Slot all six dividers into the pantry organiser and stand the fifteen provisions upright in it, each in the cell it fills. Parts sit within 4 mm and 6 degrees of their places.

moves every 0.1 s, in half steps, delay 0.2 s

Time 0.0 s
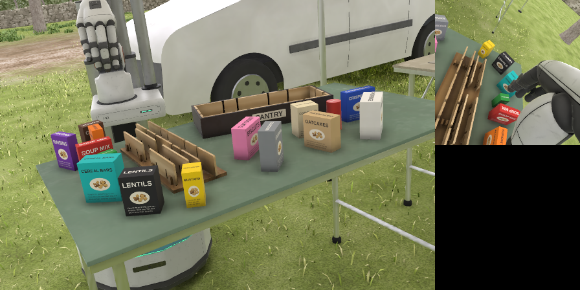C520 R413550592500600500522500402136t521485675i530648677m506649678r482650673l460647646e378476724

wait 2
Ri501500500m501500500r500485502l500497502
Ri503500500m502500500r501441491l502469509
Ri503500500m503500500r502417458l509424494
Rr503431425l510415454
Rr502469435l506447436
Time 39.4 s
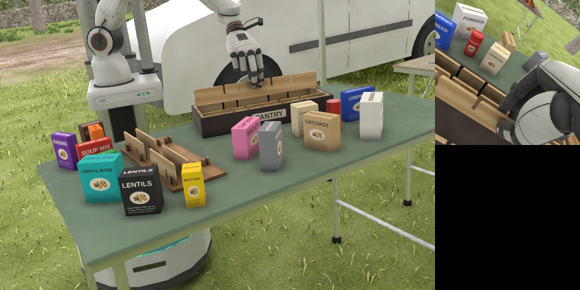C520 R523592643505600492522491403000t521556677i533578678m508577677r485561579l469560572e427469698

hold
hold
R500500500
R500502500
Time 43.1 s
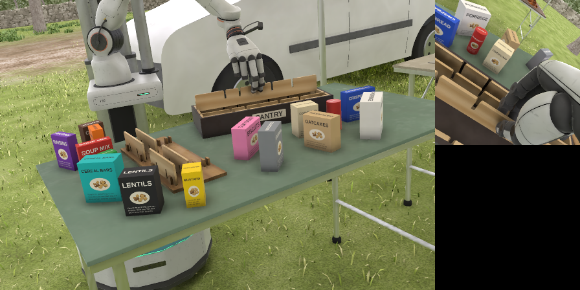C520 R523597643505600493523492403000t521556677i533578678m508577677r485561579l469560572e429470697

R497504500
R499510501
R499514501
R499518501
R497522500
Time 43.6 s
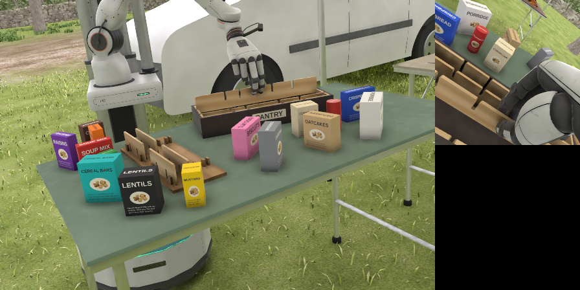C520 R523599643505600493523492403000t521556677i533578678m508577677r485561579l469560572e430471697

R497518500
R497510500
hold
hold
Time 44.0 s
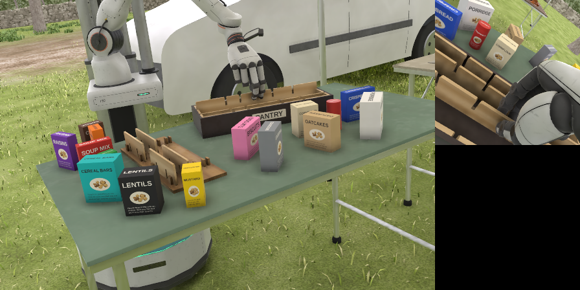C520 R523603643505600493523492403000t521556677i533578678m508577677r485561579l469560572e432473696

hold
R499502501
R499506501
R499512501
R497516500
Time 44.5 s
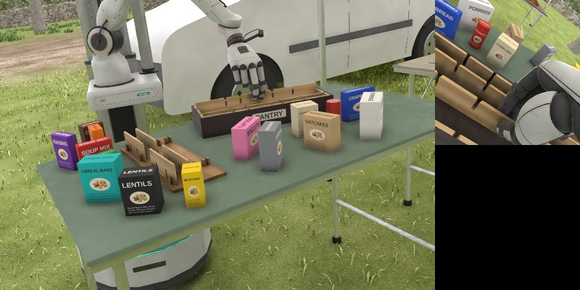C520 R523604643505600493522492403000t521556677i533578678m508577677r485561579l469560572e433473696

R497520500
R499518501
R500512500
R499506499t501515495i499493497m500492496
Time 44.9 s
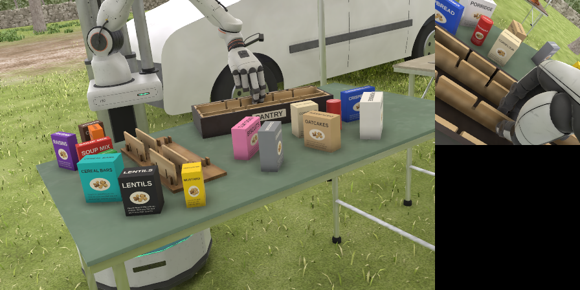C520 R523609643505600493522492403000t521556677i533578678m508577677r485561579l469560572e435475696

Rt500505499i500498499m500497499
Rt500499500i500501500m500501500
Rt500499500i500501500
Rt500499500i500502500m500502500
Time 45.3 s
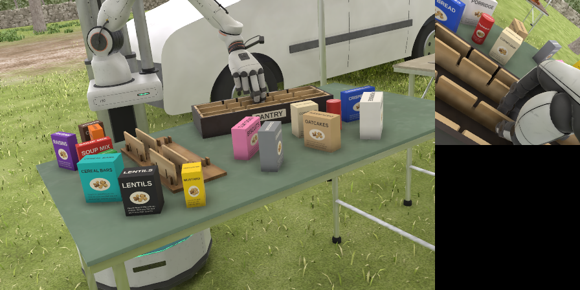C520 R523610643505600493523492403004t521554677i534579678m508578678r485561579l469560572e436475695

Rt500498500i500502500m500502500
R499498501t500495499i500505500m500505500r500499502l500499502
Ri500504500l500500504
Ri500502500r500497509l501498505
Rr500498506l502497508
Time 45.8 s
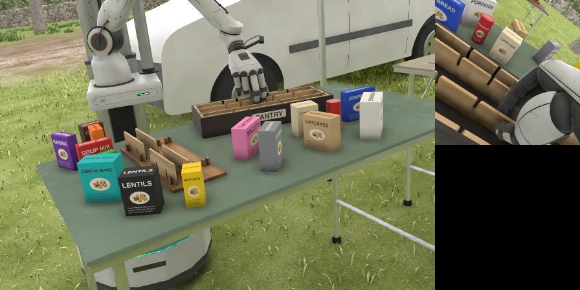C520 R523610643506600493523492403011t521550677i534583678m508582678r485560580l468559573e436475695

hold
Rr500500503l500500504
Rr500500503l500500503
Rr500500503
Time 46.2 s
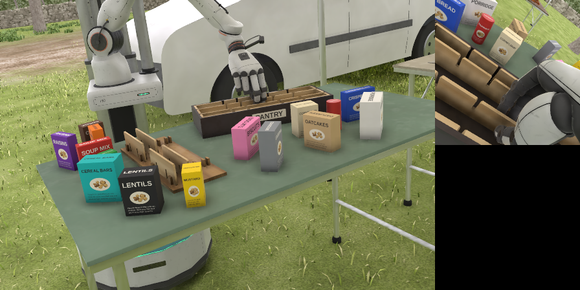C520 R523610643506600493523492403014t521549676i534584678m508584678r485558587l469556581e436476695

Rr500500503
R497496500r500500503l501499501
R497482500
R496466498r500499502
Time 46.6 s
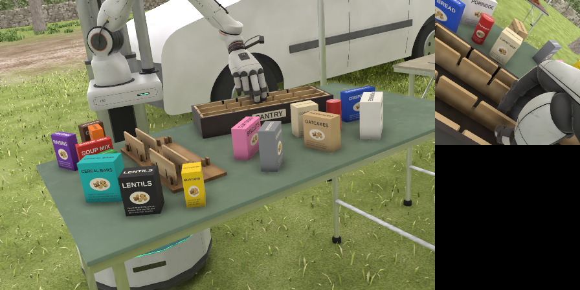C520 R523609643506600493523492403014t521548676i534584678m508584678r486558592l469556584e436475695

R486450494500504500500
R472442485501510501500
R450452468501518501500
R429472454501524501500
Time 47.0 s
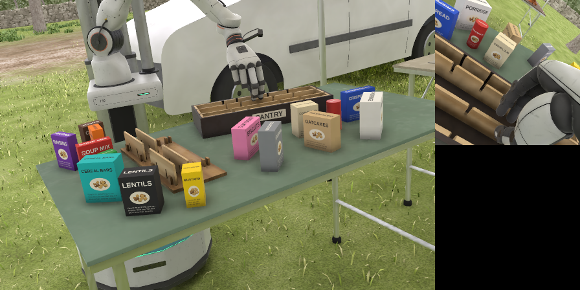C520 R520600641505600493519492402014t521548676i534584678m508584678r486557594l469555585e430471696

R415486445501530501500
R410490443501532501500
R408492441501532501500
R408494441503532503500
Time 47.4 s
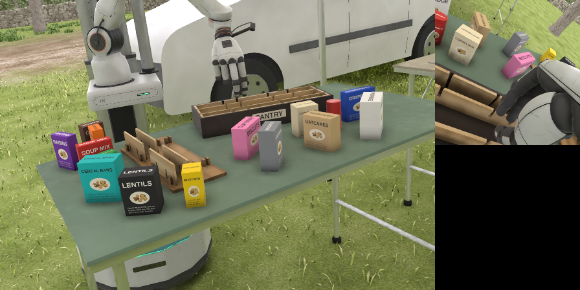C520 R503595630504600493498493400014t521548676i534584678m508584678r486557594l469555585e422467694

R410494443503534503500
R407494442500534503500
R408492441498532504500
R408492441500532503500
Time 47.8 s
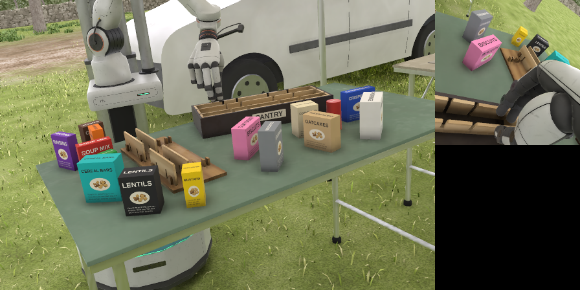C520 R484594618501600495474495404014t521548676i534584678m508584678r486557594l469555585e416465691

R407494442500534503500
R407494442498534504500
R408492441498532504500
R408492441498532504500
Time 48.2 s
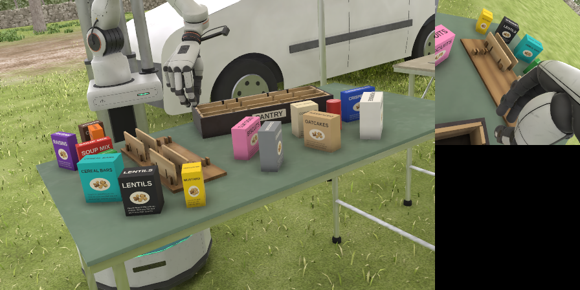C520 R464593605499600495451496413014t521548676i534584678m508584678r486557594l469555585e412464686

R408492441498534504500
R410492443497534503500
R408494441497532503500
R407494442498532504500
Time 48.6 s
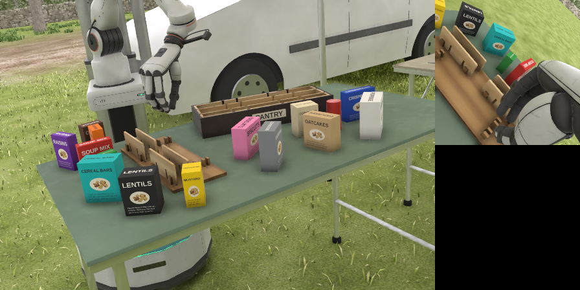C520 R444591592497600496431495428014t521548676i534584678m508584678r486557594l469555585e408465681

R411494444498532504500
R418494448497530503500
R436496462497522503500
R460496475497514503500
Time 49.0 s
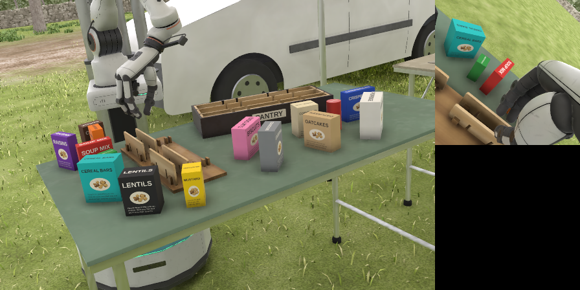C520 R425590580495600497416494445014t521548676i534584678m508584678r486557594l469555585e406467673

R480496488
hold
hold
hold
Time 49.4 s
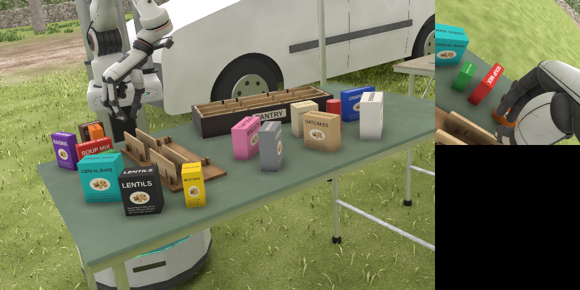C520 R420589577494600496413493451014t521548676i534584678m508584678r486557594l469555585e405468671

R499504501
R499510501
R499518501
R499524501
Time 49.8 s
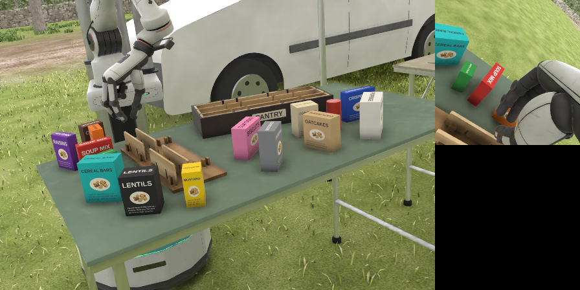C520 R420591577493600496413492451014t521548676i534584678m508584678r486557594l469555585e406468670

R497532503
R497536503
R499542501
R499544501500502500500
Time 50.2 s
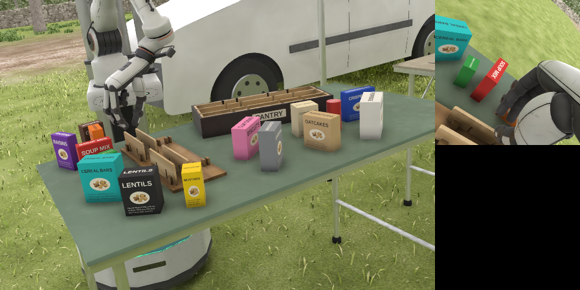C520 R420598577493600496413492451014t521548676i534584678m508584678r486557594l469555585e408470667

R499540501
R499534501
R499526501
R499516501
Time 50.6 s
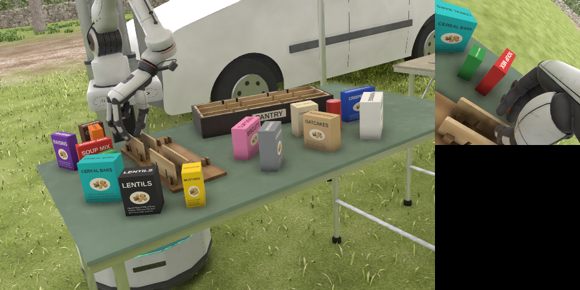C520 R420607577493600497413492451014t521548676i534584678m508584678r486557594l469555585e411474663

hold
hold
hold
Rt501501500i500498500m501497500
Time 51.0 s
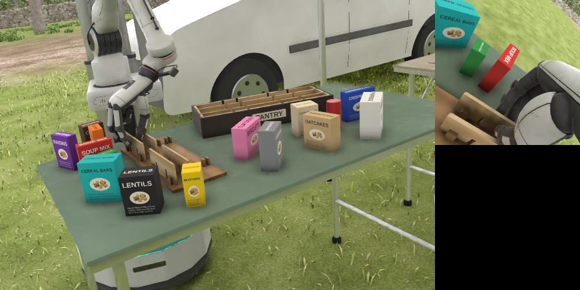C520 R420609577493600496413492451014t521548676i534584678m508584678r486557594l469555585e411475662

Rt501504500i500496500m501495500
Rm500495500
Ri500496500m500495500
Rt500503500i500496500m500495500
Ri500496501m500495500
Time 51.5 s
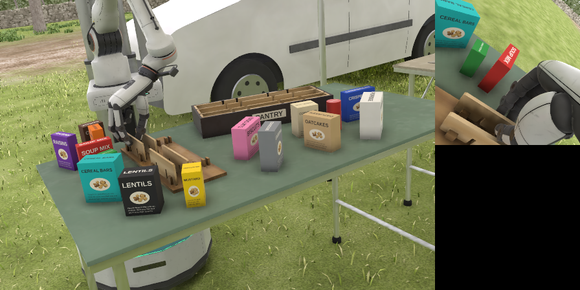C520 R420609577493600496413492451006t522552676i534580678m509579678r486557594l469555585e411475662

Rt500498500i500495500m500500499
Rt500503499i499499499m500497498
Rt501511497i499497498m499494497r500501497l501501497
Rt502518495i498494497m499491497r500500496l501501496
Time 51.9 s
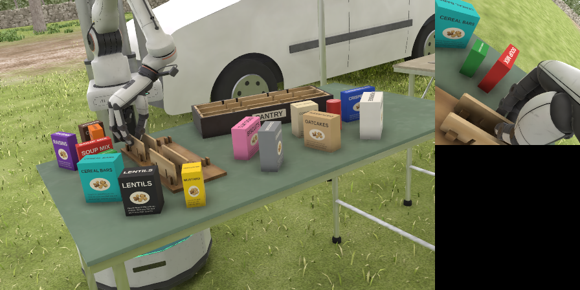C520 R420609577493600496413492451004t522551676i534576679m509577678r486557594l469555585e411475662

Rt502518494i498493497m499491496r500500496
Rt502518494i498492497m499490496r500500496l501501496
Rr500500496
Rr500501496l501501497
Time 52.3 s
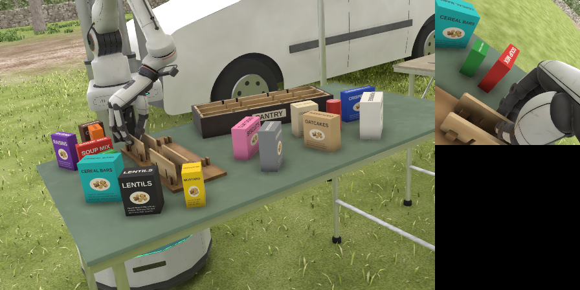C520 R420609577493600496413492451001t522554676i533576678m509576678r486557590l470556581e411475662

Rr500501496l500501497
hold
R499490501t501518494r500501496l500501497
R497478503
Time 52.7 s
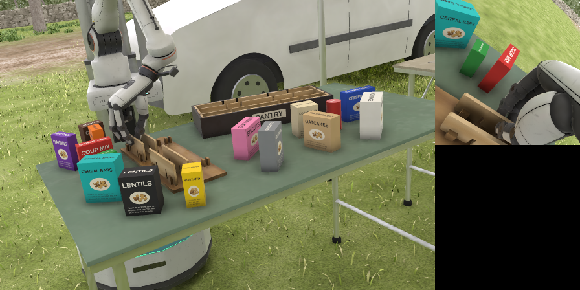C520 R420609577493600496413492451001t522554676i533576678m509576678r486558585l470558576e411475662

R497454503r500501497l500501497
R500432503500498500500r499502498l500501498
R510420504500494500500
R522422512501486501500
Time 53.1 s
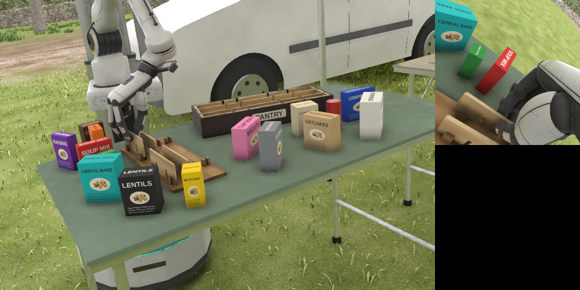C520 R420603577493600496413492451001t521554676i533576678m509575678r486559581l469559573e409471666

R547446524503472500500r500502499
R571472534504458499500
R584488542504450499500
R591494546504446499500
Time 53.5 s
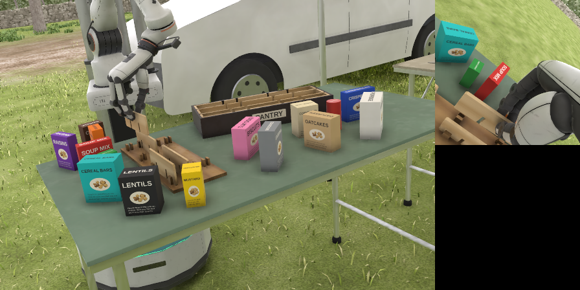C520 R428589580494600497422493438001t521554676i533576678m509575678r486561580l469559572e406465676

R592498548504444499500
R594498546503444497500
R595498548504442496500
R594496546504444496500
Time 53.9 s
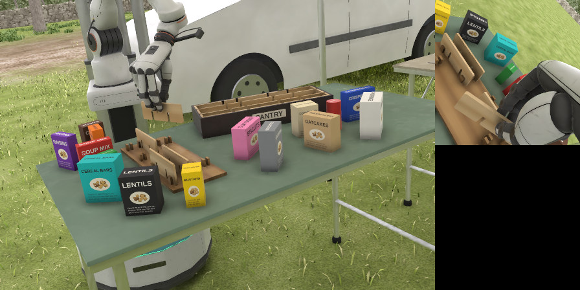C520 R448588590494600497454495411001t521554676i533576678m509575678r486561580l469559572e405463684

R594498546504444496500
R594496546504442496500
R594498546503442494500
R594498546503444494500
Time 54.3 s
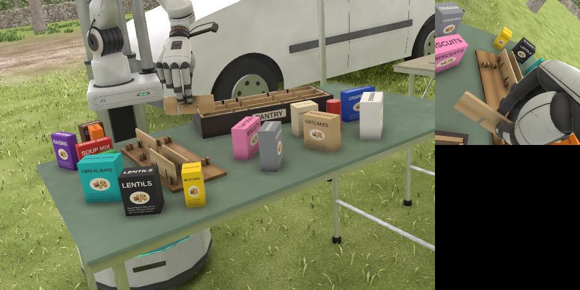C520 R470588600496600498496498400001t521554676i533576678m509575678r486561580l469559572e405462689

R592500545503446494500
R591498543503446494500
R582498540503450494500
R573498536502456496500
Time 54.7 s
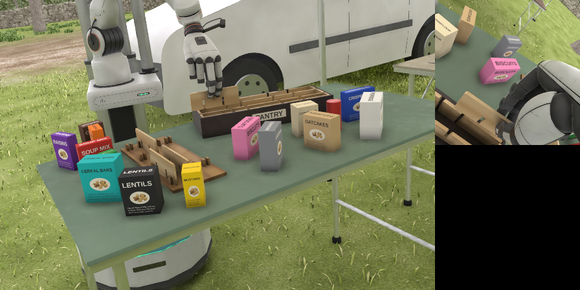C520 R490588610498600498537499407001t521554676i533576678m509575678r486561580l469559572e408462689

R563498531502462496500
R552498525503468494500
R543498520502472496500
R538500517502476496500
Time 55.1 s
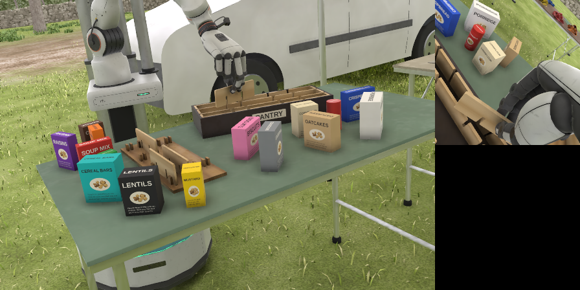C520 R506588618499600499565500424001t521554676i533576678m509575678r486561580l469559572e412464688

R535498516502480496500
R532500516502482496500
R529500516500482497500
R529498516500482497500
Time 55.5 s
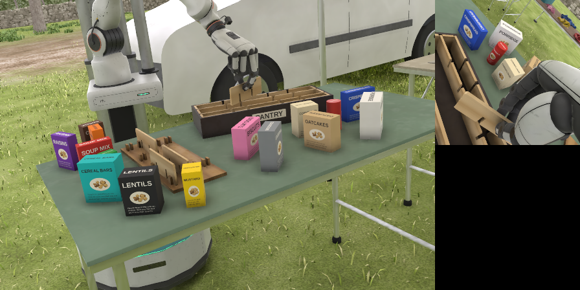C520 R515588621500600499577499436001t521554676i533576678m509575678r486561580l469559572e415465686

R529498516500482497500
R529498516501480499500
R533498518501480499500
R536498518502478496500
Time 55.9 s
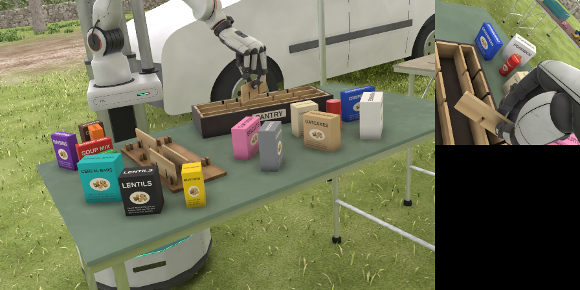C520 R522588625501600499586498448001t521554676i533576678m509575678r486561580l469559572e418467685

R539500521500476497500
R542498521500474497500
R549498525501470499500
R557496528502466496500
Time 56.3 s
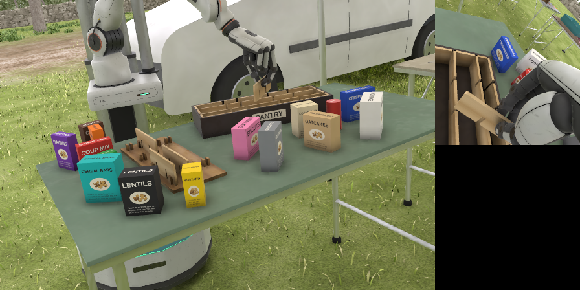C520 R531588629502600499593498464001t521554676i533576678m509575678r486561580l469559572e423470683

R568496534502460496500
R577498537500454497500
R578504539499454496500
R568510534500458494500
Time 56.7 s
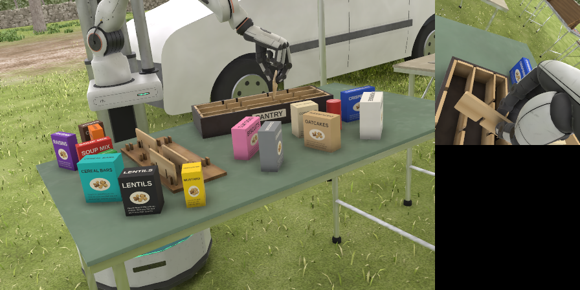C520 R545588636503600500600497492001t521554676i533576678m509575678r486561580l469559572e432478679

R546514525502472496500
R524514513502484496500
R508508506
hold
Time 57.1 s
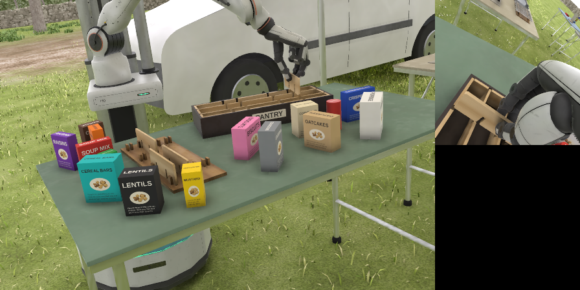C520 R558591642504600500598496519001t521554676i533576678m509575678r486561580l469559572e441487676

Rt500517494
hold
hold
hold
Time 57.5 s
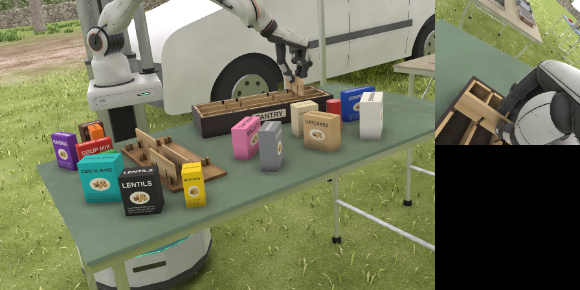C520 R559592642505600501598494521001t521554676i533576678m509575678r486561580l469559572e441487675

R497498500
R497500500497498497500
R496504501
R497506503497498497500
R499506501
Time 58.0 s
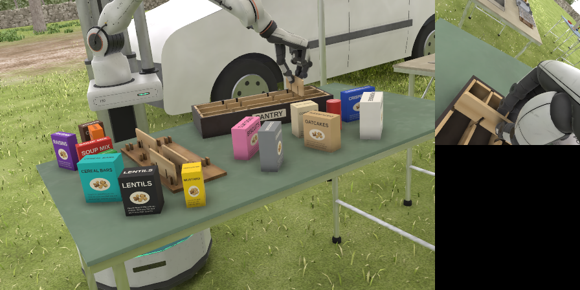C520 R559592642507600500597494521001t521554676i533576678m509575678r486561580l469559572e441487675

R497510503500498497500
R496510501
R497508500500500500500
R499504501
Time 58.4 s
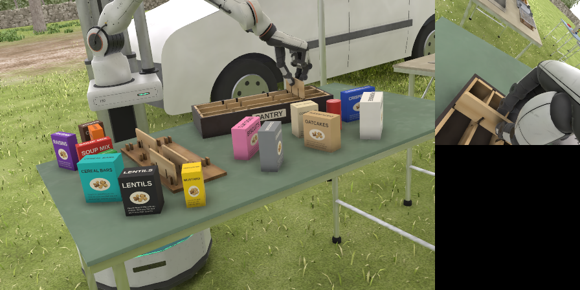C520 R559595642508600499597492523001t521554676i533576678m509575678r486561580l469559572e441488675

hold
hold
hold
hold
R499502501
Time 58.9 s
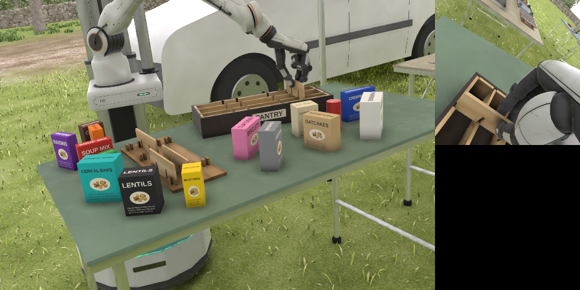C520 R559596642508600499597492523001t521554676i533576678m509575678r486561580l469559572e442488675

R500510500
R500526500501500501500
R497538500
R497546500
R499544501
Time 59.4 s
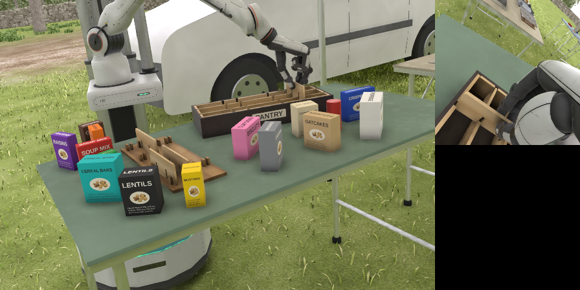C520 R559600642507600500597493523001t521554676i533576678m509575678r486561580l469559572e444491674

R499532501
R499516501t500513496i499495498m500493496
Rt500504499i500498500m500497499
Rt500499500i500501500m500501500
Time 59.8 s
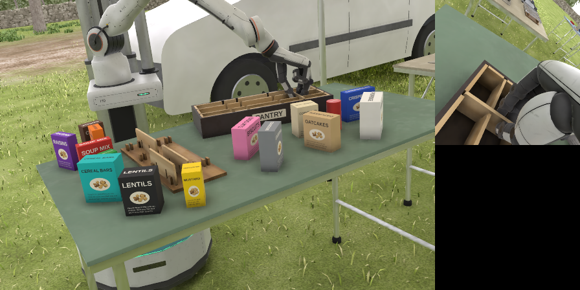C520 R559609642507600500597493523001t521554676i533576678m509575678r486561580l469559572e446494673

Rt500499500i500501500
Rt500499500i500502500m500502500
Rt500498500i500503500m500502500
Rt500496500i500505500m500506500r500499502l500499502
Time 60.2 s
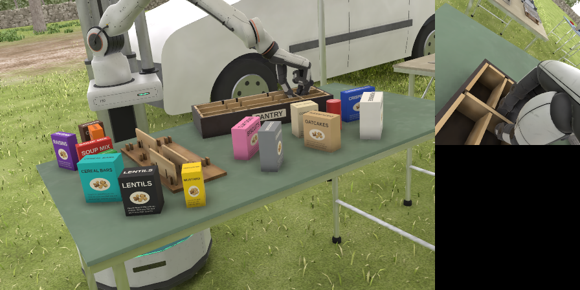C520 R560609642507600500597493523005t521552677i534578678m509577679r486561580l469559572e446494673

Rt500496500i500505500m500507500r500500505
Rt500499500r500497508l501497507
Rm500502499r500498505l501499504
Rr500496506l501498507
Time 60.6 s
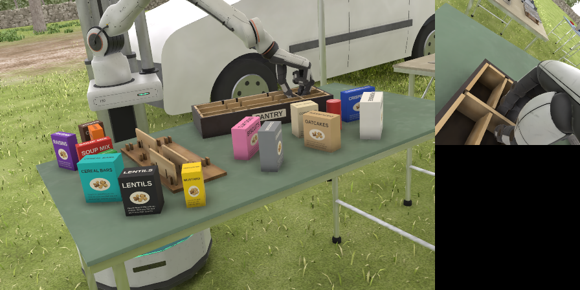C520 R560609642507600500597493523014t521548677i534583678m509584679r486561583l469558574e446494673

Rr500498505l501499506
hold
Rr500500503
Rr500501502
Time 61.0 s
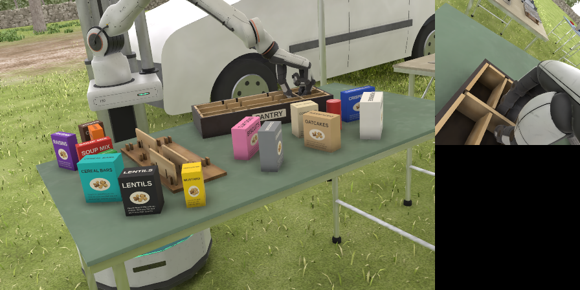C520 R560609642507600500597493523014t521549677i534584678m509584678r486556591l470556583e446494673

Rl500500501
hold
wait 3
R496480501
R494464500
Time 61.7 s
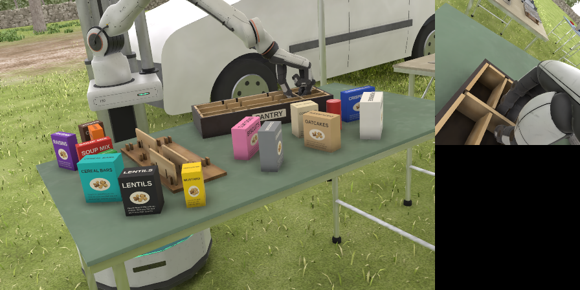C520 R560609642507600500597493523014t521549677i534584678m509584678r486557594l469556585e446494673

R486448491500508500500
R474446478501518501500
R456454456501532501500
R438476440503542503500
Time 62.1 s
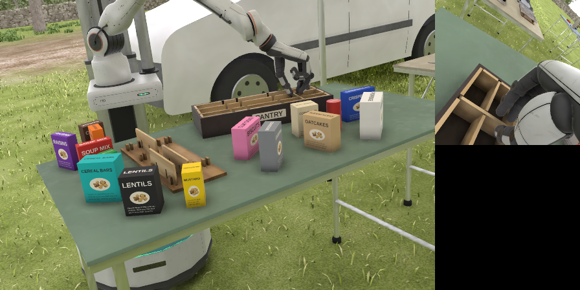C520 R557599639507600500598493516014t521549677i534584678m509584678r486557594l469556585e441488674

R431490433503548503500
R432494435503548503500
R438494440500544503500
R446496449498538504500
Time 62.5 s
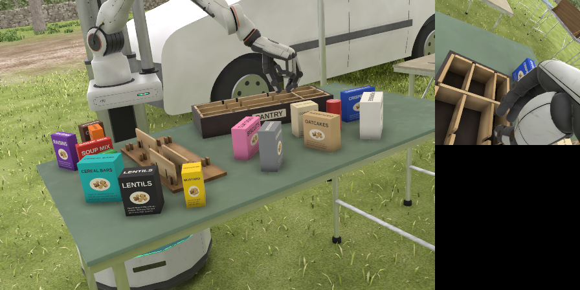C520 R543596625506600501598494481014t521549677i534584678m509584678r486557594l469556585e432479675

R453498456498532504500
R460498464500528503500
R463498467500526503500
R465498469499522501500
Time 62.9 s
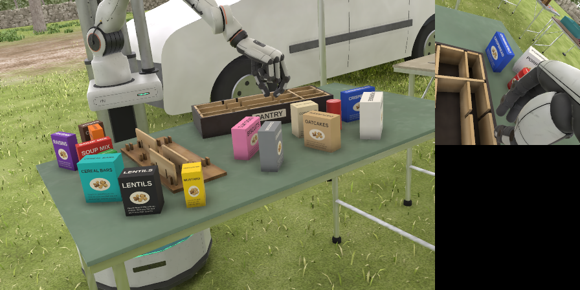C520 R533595615505600500590496456014t521549677i534584678m509584678r486557594l469556585e427476675

R470496471497520503500
R470498474498520504500
R471498475500520503500
R472498474499518501500
